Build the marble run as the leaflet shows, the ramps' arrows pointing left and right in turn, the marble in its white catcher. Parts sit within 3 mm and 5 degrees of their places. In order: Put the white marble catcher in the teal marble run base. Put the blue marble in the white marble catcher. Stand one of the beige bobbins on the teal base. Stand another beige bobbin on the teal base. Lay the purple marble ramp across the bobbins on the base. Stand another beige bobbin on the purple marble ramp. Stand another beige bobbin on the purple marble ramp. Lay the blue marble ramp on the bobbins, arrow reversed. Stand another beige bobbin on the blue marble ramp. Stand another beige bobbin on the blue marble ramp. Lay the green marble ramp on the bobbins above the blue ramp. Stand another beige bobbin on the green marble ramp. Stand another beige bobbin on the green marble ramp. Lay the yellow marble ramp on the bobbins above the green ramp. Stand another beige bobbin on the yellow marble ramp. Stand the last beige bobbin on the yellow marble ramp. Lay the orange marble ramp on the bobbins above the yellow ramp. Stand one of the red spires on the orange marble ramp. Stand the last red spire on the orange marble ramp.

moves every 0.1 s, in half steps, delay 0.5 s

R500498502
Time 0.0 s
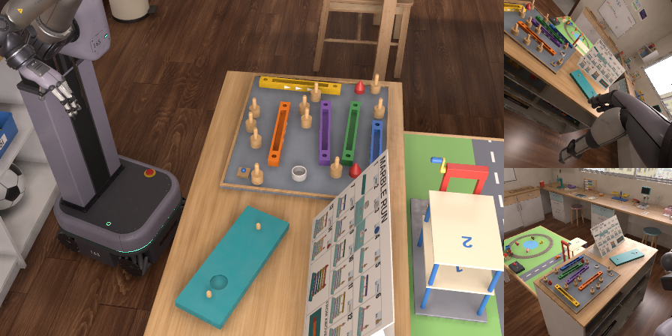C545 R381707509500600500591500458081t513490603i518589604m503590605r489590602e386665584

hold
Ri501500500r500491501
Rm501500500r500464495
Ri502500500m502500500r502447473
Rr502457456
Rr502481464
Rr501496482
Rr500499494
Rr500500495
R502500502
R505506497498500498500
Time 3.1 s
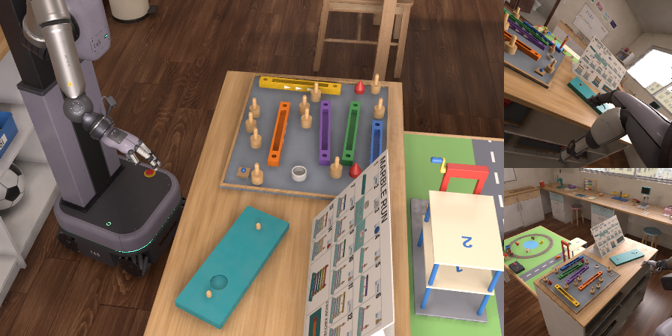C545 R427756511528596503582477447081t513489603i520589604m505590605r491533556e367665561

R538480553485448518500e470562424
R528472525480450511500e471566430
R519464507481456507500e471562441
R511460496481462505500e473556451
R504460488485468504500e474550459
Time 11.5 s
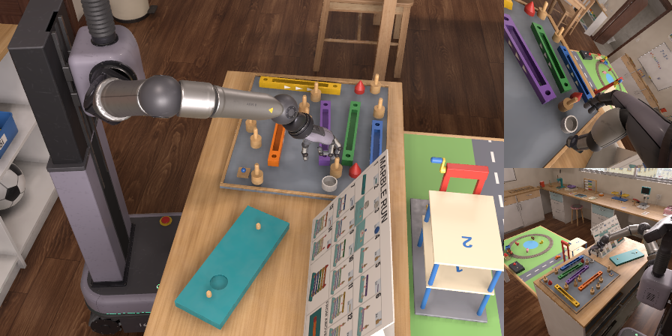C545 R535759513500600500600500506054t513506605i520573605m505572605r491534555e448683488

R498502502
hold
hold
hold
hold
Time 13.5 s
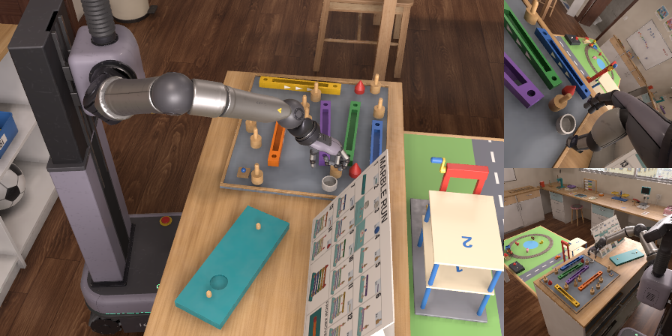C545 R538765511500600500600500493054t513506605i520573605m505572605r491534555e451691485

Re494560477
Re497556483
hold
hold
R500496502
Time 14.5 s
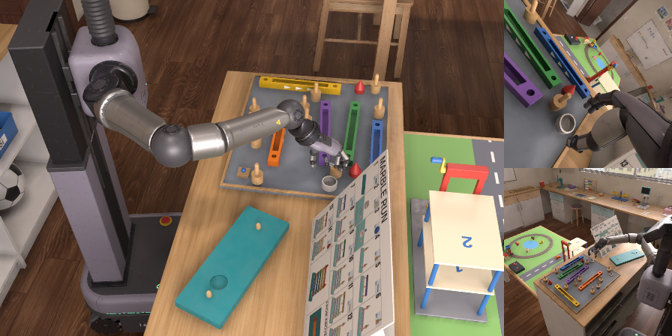C545 R538765511500600500600500492054t513506605i520573605m505572605r491534555e450711475

R516552499
R510566500e513526508
R502562500e508530503
R498550502
R498530502
hold
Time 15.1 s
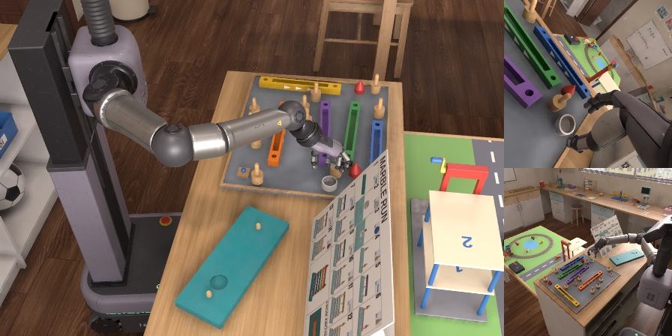C545 R540767511500600500600500492054t513506605i520573605m505572605r491534555e451712476

hold
hold
hold
Rt502512500i498489500m498490500
Rt502514500
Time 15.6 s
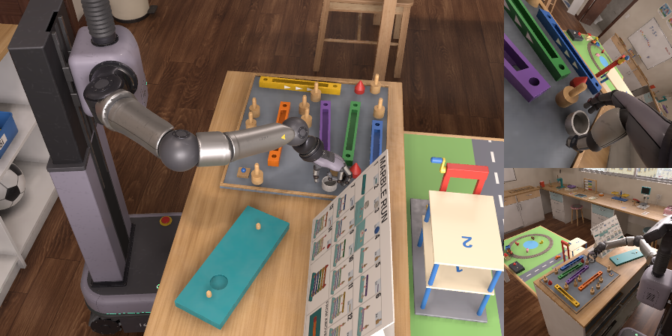C545 R540779511500600500600500493054t513506605i520573605m505572605r491534555e453717477

Ri498490500m499491500
Ri499494500m500494500
Rt501508499i499490499m500492499
Rt501511498m500490499
Rt501515497i500491499
Rt500518497
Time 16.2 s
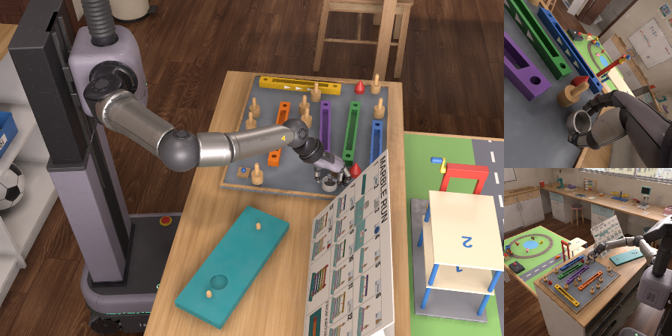C545 R540779511500600500600500492036t514516605i518564606m503564605r491534555e453717477

Rt500520496
Rt500522495
hold
hold
hold
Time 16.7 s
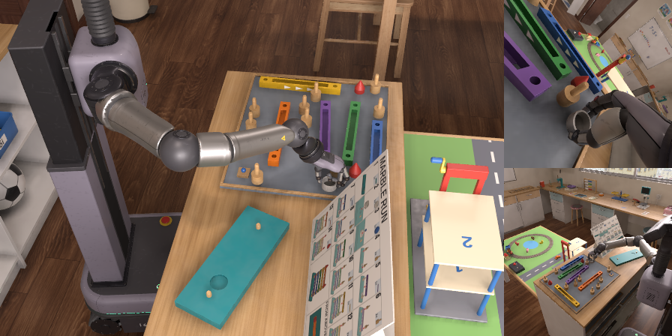C545 R540779511500600500600500492033t515515605i518561606m503560606r491534555e453717477

hold
hold
R500500502
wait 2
R500484502
R500464502
R500436502
R496418499
R489414492500504500500
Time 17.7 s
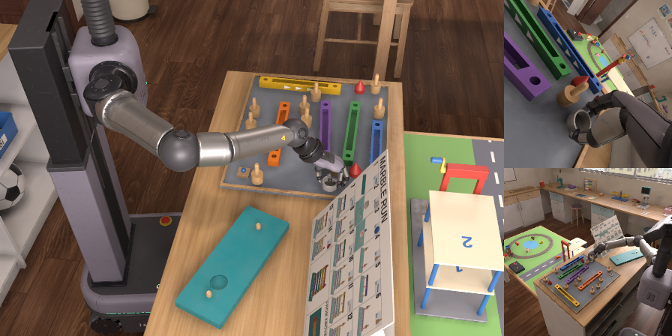C545 R540779511500600500600500492033t515516605i518562606m503561607r491534555e453717477

R477422480500506500500
R455442454500512500500
R430460428500518500500
R410478405500522500500
R397488395500526500500
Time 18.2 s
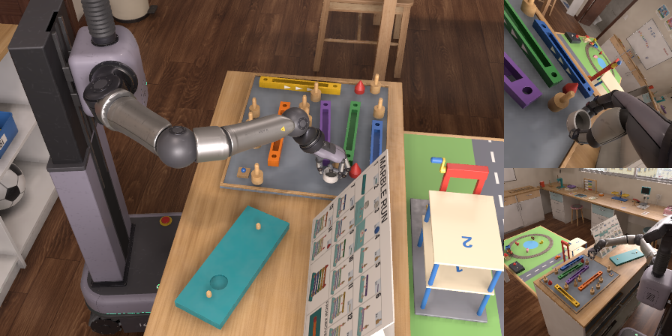C545 R540767510500600500600500492033t515516605i518562606m503561607r491534555e451712476

R392496390500526500500
R390498387500528500500
R390500387500528502500
R390500387500528502500
R392500388500528502500e385550486
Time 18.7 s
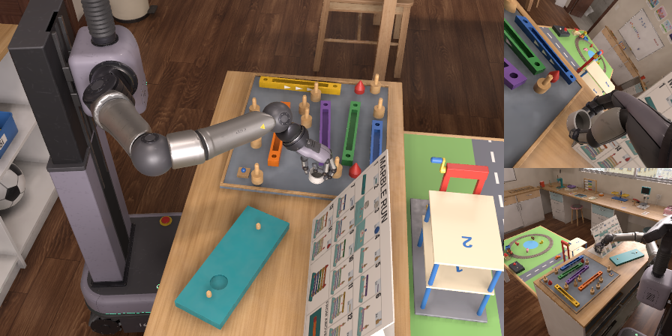C545 R526758494500600500598500479033t515516605i518562606m503561607r491534555e435712465

R392500388500526500500
R393500386500526502500
R394498388500528502500
R400500393498526502500
R406506402498524500500
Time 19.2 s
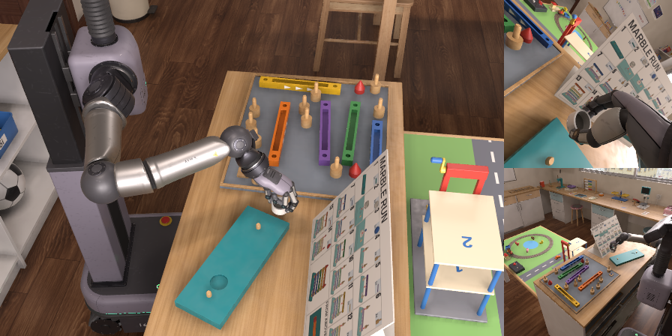C545 R502758469501600501591500459033t515516605i518562606m503561607r491534555e408722457

R422514417498520500500
R437522435500516500500
R458534457500512502500
R476542474
R488546488
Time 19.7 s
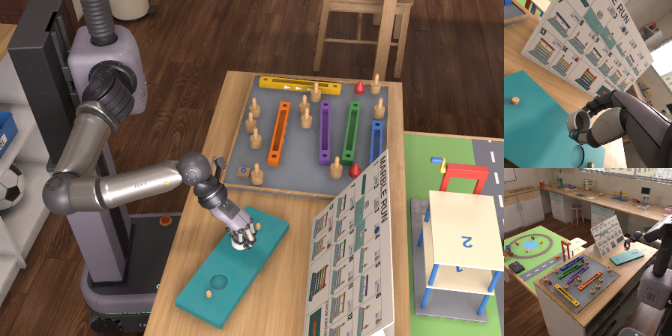C545 R480759445501600500582500442033t515516605i518562606m503561607r491534555e387732460

R497540495
R500528500
hold
hold
hold
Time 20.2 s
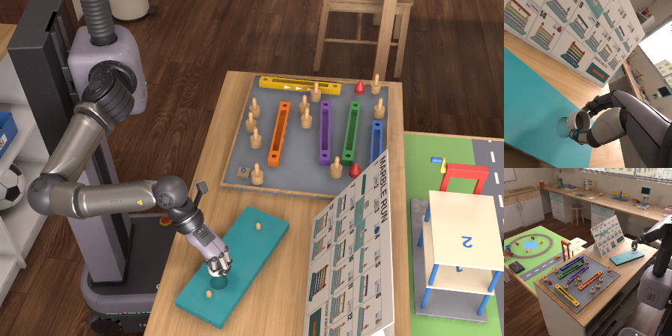C545 R471766435500600500577500436033t515516605i518562606m503561607r491534555e379735463

hold
hold
hold
R501496504
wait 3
R504510501498500500500
R506520499
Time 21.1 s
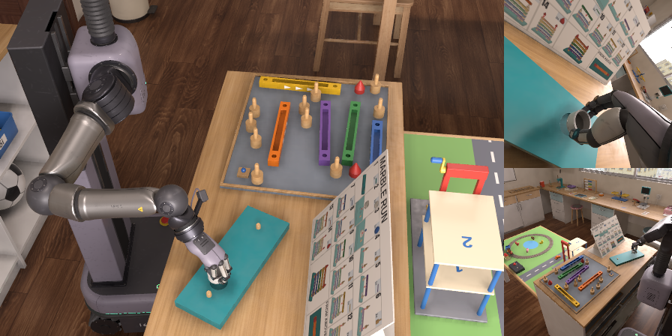C545 R470770435500600500576500436033t515516605i518562606m503561607r491534555e379735463

R506522499
R504516499498500500500
R502510500
hold
hold
hold
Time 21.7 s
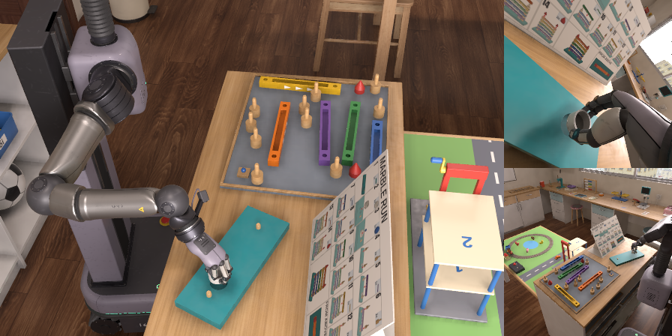C545 R471771435500600499576499436033t515516605i518562606m503561607r491534555e379735463

hold
R500500502
R500502502
R500506502
R500508502
R500510502
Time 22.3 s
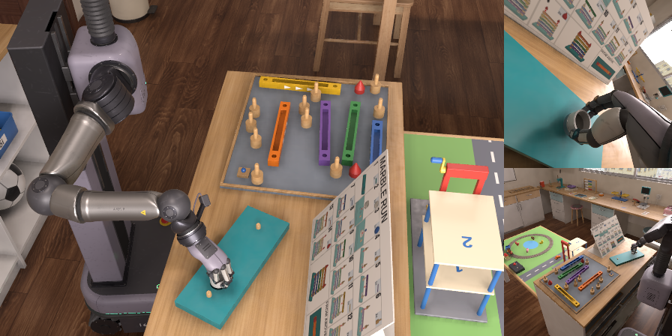C545 R471773434500600499576499436033t515516605i518562606m503561607r491534555e379735463

R500510502
R500510502
R500510502
hold
R502504502
hold
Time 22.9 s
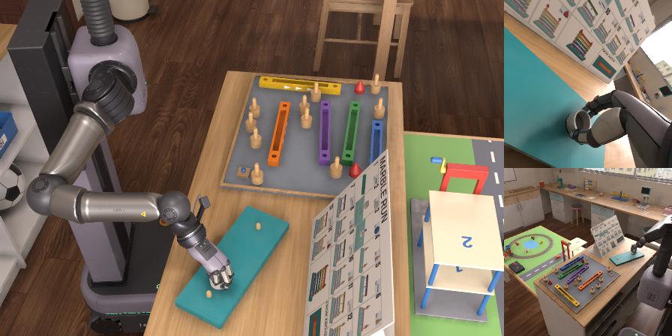C545 R471775434500600499577499436033t515516605i518562606m503561607r491534555e379735463

hold
R500500502
hold
hold
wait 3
Rt499502500i500495499m500496499
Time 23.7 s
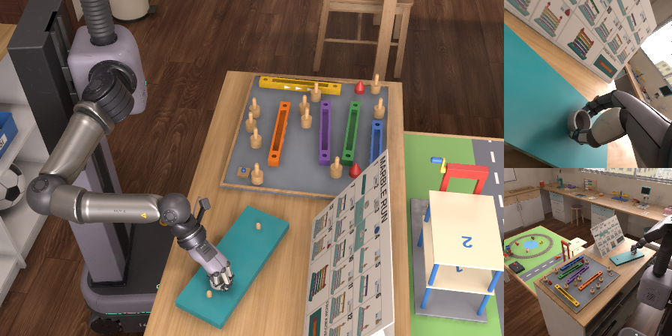C545 R471776434501600498576499436033t515516605i518562606m503561607r491534555e378735463

R500500500t500501500i500499500m500499500
Rt500499500i500502500m500502500
Rt500499500i500504500m500503500
Rt500497500i499504500m500504500
Rt499493499i500507499m500508499
Ri501507499m501508499
Rt499496499i502504499m502505498
Rt499499500
hold
Rm501500500
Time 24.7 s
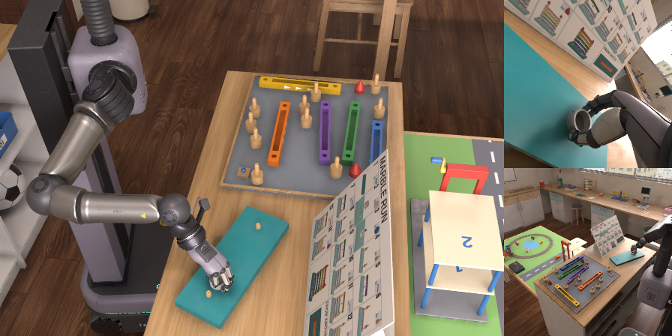C545 R471777434500600499576499436043t514511605i518567606m503566607r491534555e378735463

hold
Ri500499500
hold
R500490502
R500472502
R501450506
R502426512500496500500
R506422537500482500500
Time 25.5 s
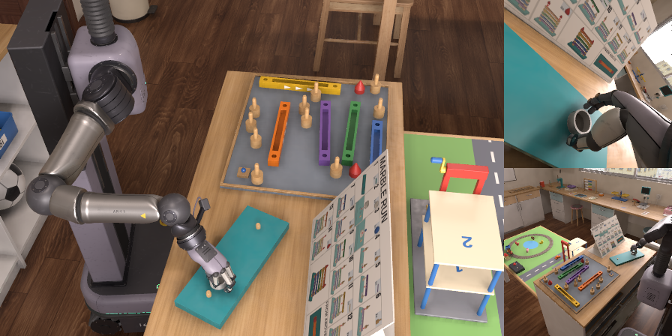C545 R471776434500600499576499436051t513508605i520571605m505571605r491534555e378735463

R512434575500460500500
R517458612500440500500
R520478639500426500500
R522488651502420500500
R523494658502416502500
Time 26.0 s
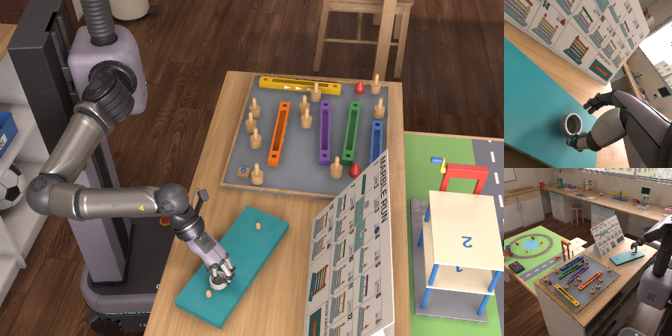C545 R471766436501600499578499438051t513508605i520570605m505571605r491534555e379734463

R523496660502416502500
R523498660502414500500
R523498660502414500500
R523498662502414500500
R523496660502416500500
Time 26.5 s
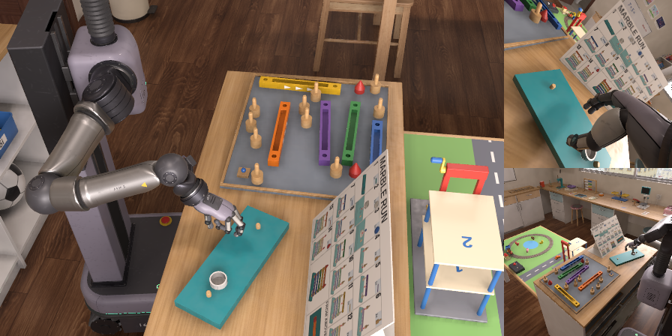C545 R475760464501600499599499485051t513508605i520570605m505571605r491534555e379734462

R522496655502418500500
R520500639502426500500
R518508618500438502500
R512518589500454502500
R507530560500468500500
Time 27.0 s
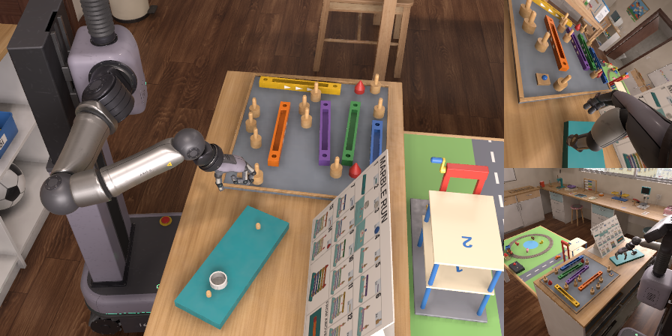C545 R480759498500600500588500547051t513508605i520570605m505571605r491534555e393729458

R503534535
R501528516502492500500
R501518506
hold
hold
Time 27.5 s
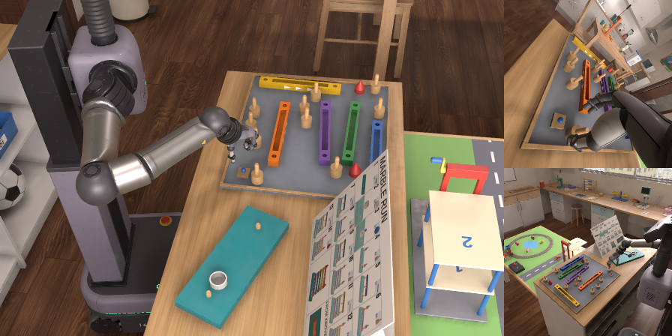C545 R483762522500600499559501580051t513508605i520570605m505571605r491534555e413720457

hold
R498514502t499504500i500496500m500496500
R498530502t499511500i500489500m500488500
R498550502t500508500i500496500m500496500r500500499
R500558502498500498500t500501500i500498500m500498500r500499500
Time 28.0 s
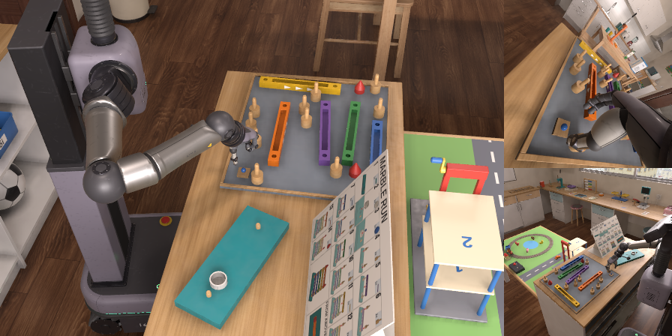C545 R483766524499600500557500582051t513508605i520570605m505571605r491534555e415720457

R500554502t500504500i500496500m500496500
R500542502t501510498i500493499m500493499r500500499
R500524502500500500500t500503500i500497500m500497500r500501500
Rt500507498i500496499m500496499
Rt499498500i500501500m500500501r500500501
hold
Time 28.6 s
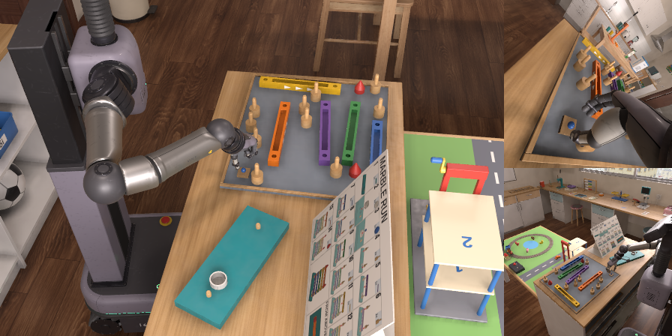C545 R483774524500600500557500582037t513515605i520564605m505565605r491534555e415721458

Rt500497501
Rt501504501i498494501m498493500
Rt501511501m498493501
Rm499492500
Ri500493500m500494499
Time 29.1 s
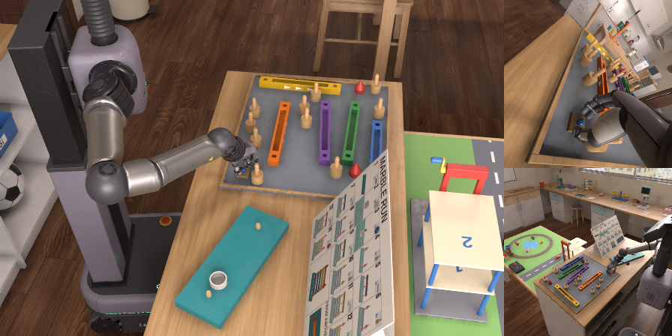C545 R483779524500600500557500582026t512520604i520559605m505559606r491534556e416721458

Rt500504499
R500500502t500505498
Rt500506498i499495499
Rt500507497i499493497m500499500
Rt501508497m500498499
Rt501509497m500496499
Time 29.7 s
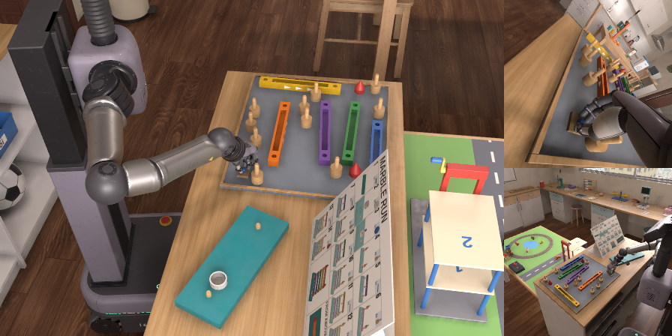C545 R483779524500600500557500582009t513529605i518551606m504550606r491534556e415721458

Rt501510497i499492497
Rt501511497i499490496m500495499
hold
hold
hold
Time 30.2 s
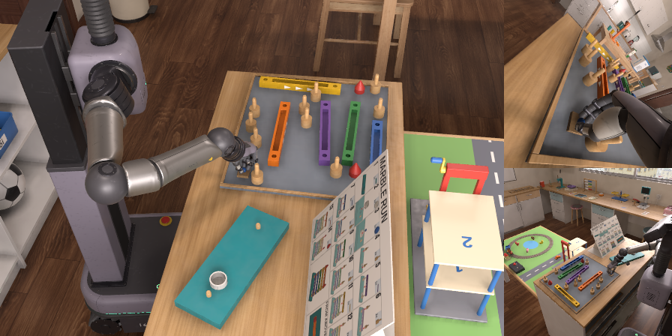C545 R483779524500600500557500582006t512530604i518549606m503549605r491534556e415721458

hold
hold
R502502502
hold
hold
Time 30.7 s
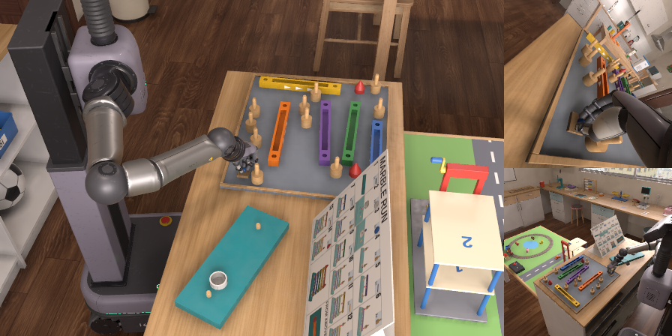C545 R483779524500600500557500582005t512530605i517548605m503547606r491534556e415721458

R502486500t499502500i501499501m500502500
R502468500t500503500
R500442502t500505499m501503499
R498424500500502500500t501507498i500496499m501501498
R496420485500508500500t501507498i499495498m501499498
R494430465500516500500t501507497i499496498m500497499
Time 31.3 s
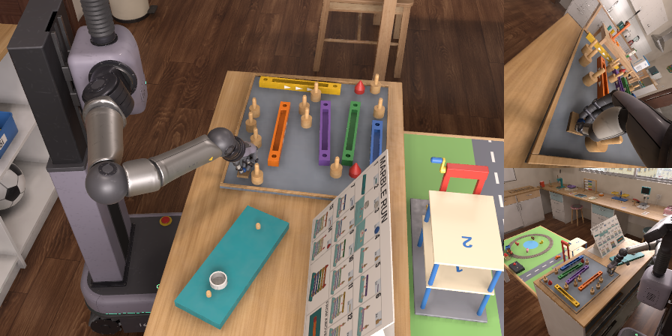C545 R483779524500600500557500582006t512529605i517548605m503547606r491534556e416721458

R489452429500530500500
R484470398500544500500
R480484371500554500500
R478492359500560500500t500499501m499497501
R477498353500564500500i499495498m499495500
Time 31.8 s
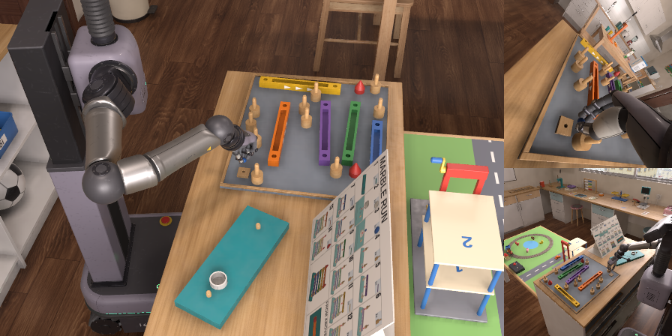C545 R483766522500600500559500581006t512531605i518549606m504550604r491534556e412721457

R477500351500564502500i499495498m500495500
R477500351498564502500i500500501m501500500
R479500355498562502500i500502501m500502500
R486500398498544500500t500501500m500503500
R492500448498524500500i500502500
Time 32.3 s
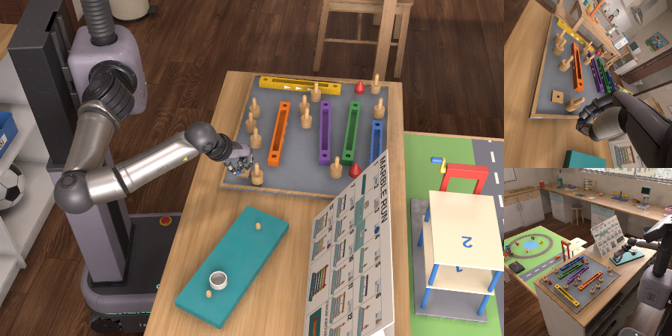C545 R480760498501600501583499555004t512531604i518547605m503548605r491534556e391731458

hold
hold
hold
hold
hold
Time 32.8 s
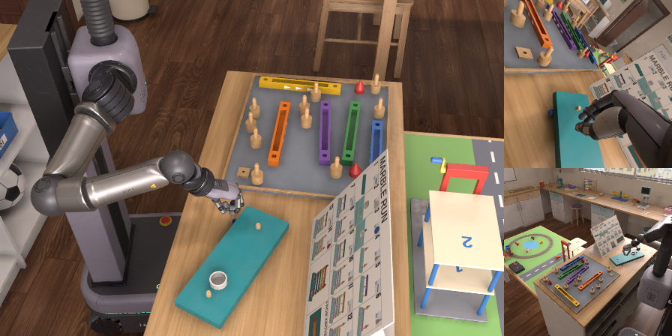C545 R475760469500600501599500516004t512531605i517547605m503547605r491534556e381735462

hold
hold
hold
hold
hold
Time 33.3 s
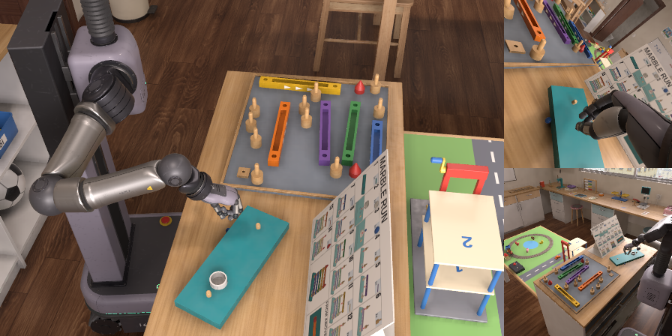C545 R475760468500600500599500514004t512531605i517548605m503548605r491534556e380735462

hold
Rt501499499i501500500
R500502502498490500500t501491500i503509500m502509500
R497504504496480499500t501490500m502510500
R495510507494462497500
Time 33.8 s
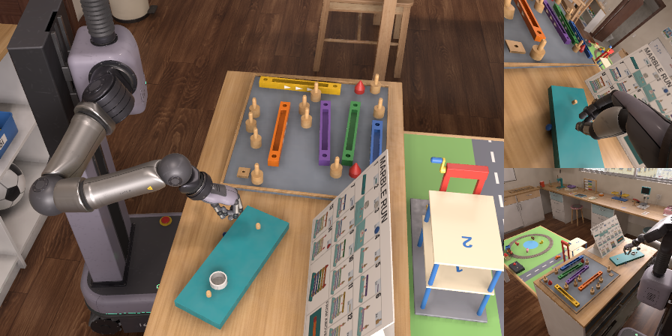C545 R475760468500600500599500514004t512531605i517548605m503548605r491534556e381735462

R492514509492446497500
R490520511491432494500
R488522512489424492500i500501500
R488522512489420490500
R488522512490418488500
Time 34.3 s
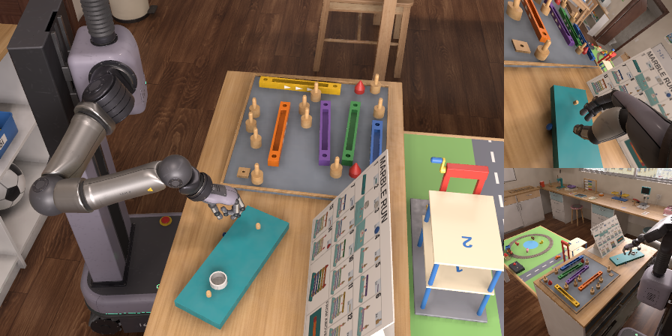C545 R475761468501600498597500525021t513523605i520556605m505557605r491534556e380735462

R488522512492420489500
R488520512494426489500
R491516509496436489500
R493516507497448491500
R495524505497460493500e512506498
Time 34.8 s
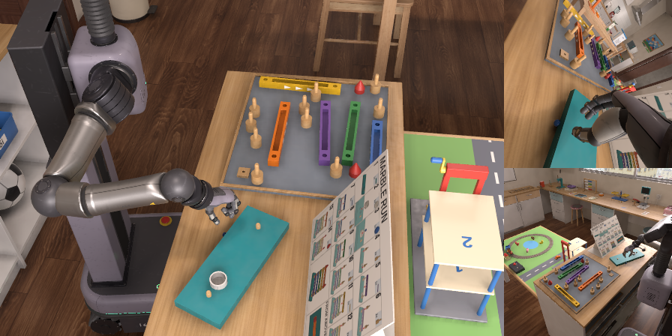C545 R472766470509599493569498572024t513521605i520558605m505558605r491534556e382736462

R495530505499472496500
R497530504
R497522504500494498500
R500512502
hold
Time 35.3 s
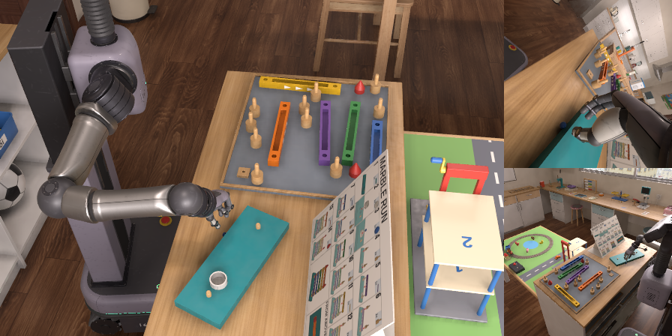C545 R471770472519598497530497595024t513521605i520558605m505558605r491534556e386735461

hold
hold
hold
R502502502
R502508502
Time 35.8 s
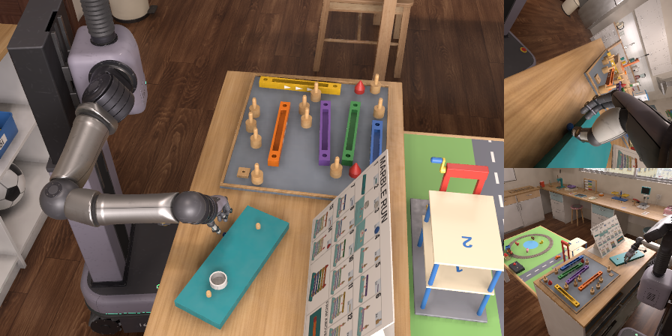C545 R470775472521598498523497597024t513521605i520558605m505558605r491534556e386736461

R504512503
R504514503
R502514502
R502512502
R502512500
R504512501
R504514501
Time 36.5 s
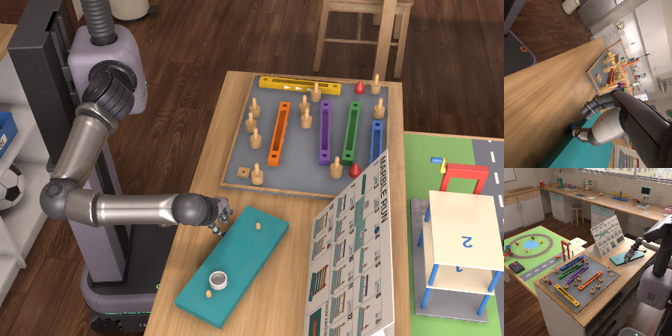C545 R471777472521598498523497597024t513521605i520558605m505558605r491534556e386736461

R504512503
R504512503
R504512503
R504512503
R502508500
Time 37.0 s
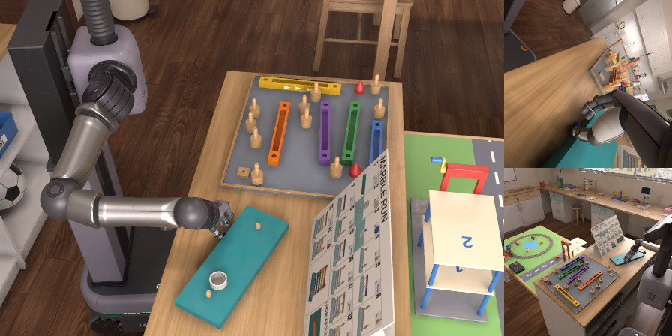C545 R471780472521598498523497597024t513521605i520558605m505558605r491534556e387736460

R502506500
R502504500
R502504502
R500500502t499499500
hold
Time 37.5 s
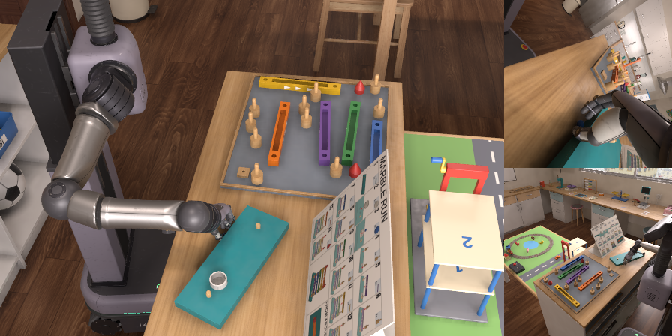C545 R472783472521598498523497597024t513521605i520558605m505558605r491534556e387736460

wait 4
Rt500503500i498497500m498497500
R502498502t501512500i497494501m498493501
hold
Ri499496500m500494500
hold
Rm500494498
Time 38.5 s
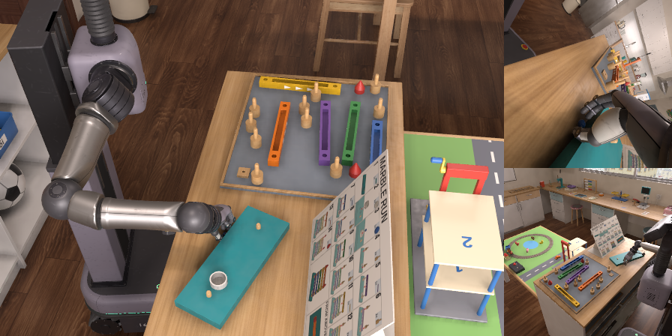C545 R472783472521598498523497597023t513521605i520557605m505557605r491534556e387736460

Rm500495498
hold
Rt499503499m500497499
hold
hold
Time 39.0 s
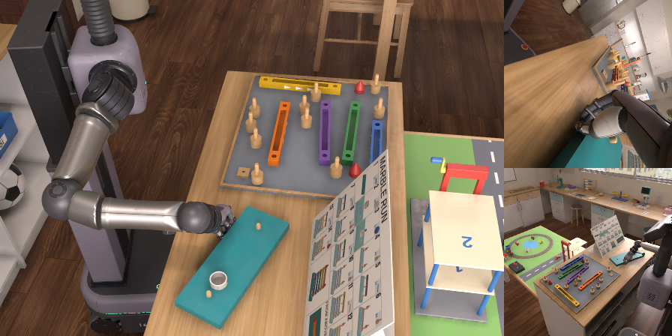C545 R472783472521598498523497597008t514530605i517552606m503551606r491534556e388736460

R498500502
R497500504500500502500
R495498505499500506500
R493498507500500512500
R492498509501500520500
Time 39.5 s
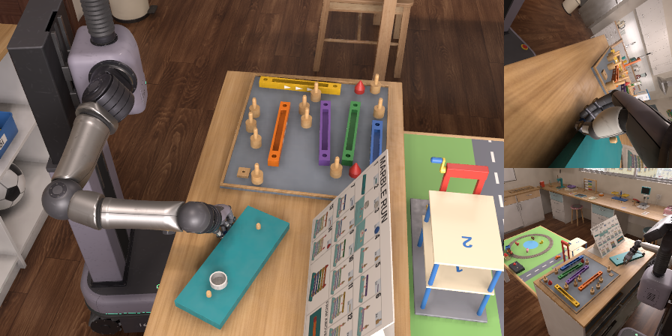C545 R472783472521598498523497597008t514530605i517551606m503550606r491534556e388736460

R492498509502500525500
R495498507502500527500
R495498505502500525500
hold
R499500504501500508500
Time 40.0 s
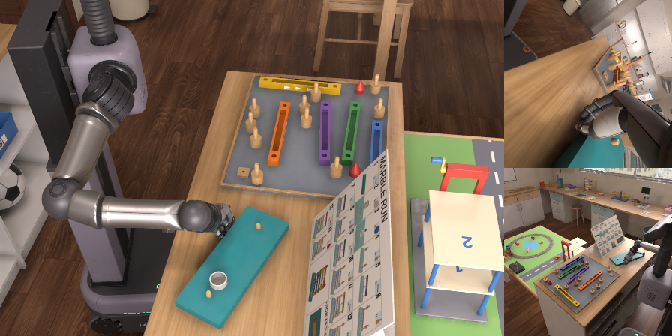C545 R470783473515599498524498597008t514530605i517551606m503550606r491534556e389735460

hold
hold
hold
Rt500502500m500499500
Rt500501500m500501500
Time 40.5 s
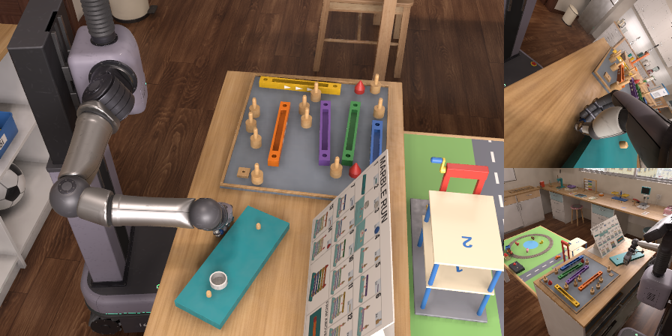C545 R469783474500600500524500597008t514530605i517551606m503550606r491534556e394732458

Rt500499500i500502500m500502500
Rt500497500i500503500m500503500
Rt500496500i499505500m499504500
Rt500491500i500507500m500506500
R500498502t499493499i501503500m501504499
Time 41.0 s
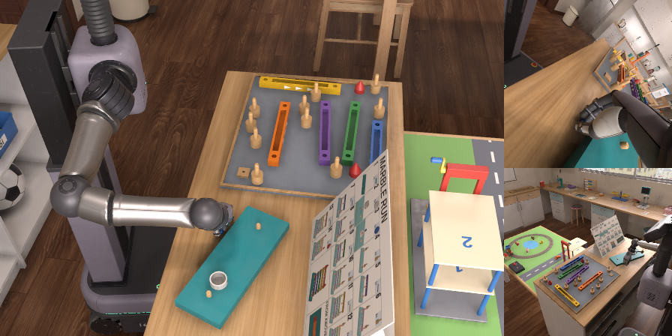C545 R469783474500600500524501597009t514530605i517551606m503551606r491534556e394732458

Rt499496499i502501500m502502499
Rm502500499
Ri502499500
Rm501500500
hold
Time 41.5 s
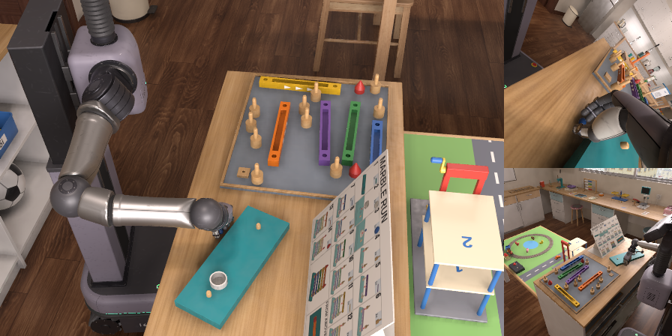C545 R469783474500600500524501597023t514522605i517558606m503557606r491534556e394732458

hold
R502500502
R504500503
hold
R504500503
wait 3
